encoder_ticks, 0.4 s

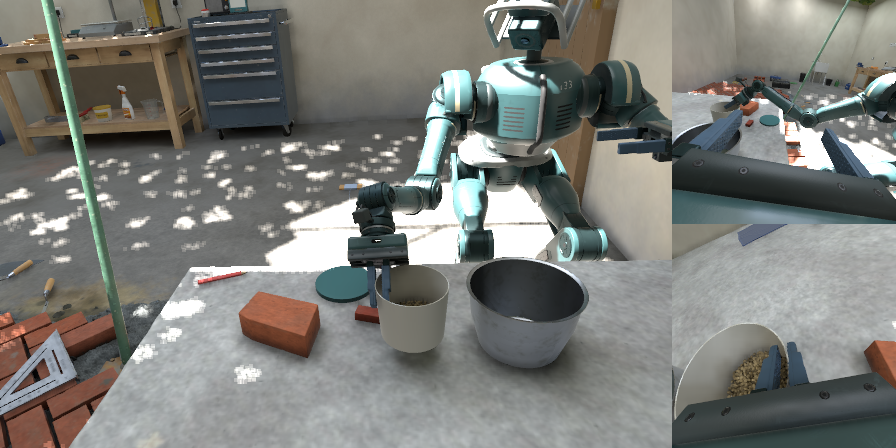R joints 53 15 17 60 17 -65 161, 724 -426 130, 80 1 -60, -4 -100 -8, 11. L joints 52 29 -27 96 120 -70 127, 471 41 323, -8 -99 -7, -99 9 -11, 110. Torso joints 8. Camera 1405 -406 640, -88 -11 -46, -9 99 -8
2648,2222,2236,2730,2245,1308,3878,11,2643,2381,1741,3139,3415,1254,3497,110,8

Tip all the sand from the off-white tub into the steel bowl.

2666,2223,2227,2741,2238,1283,3880,0,2642,2382,1742,3140,3416,1255,3497,110,8
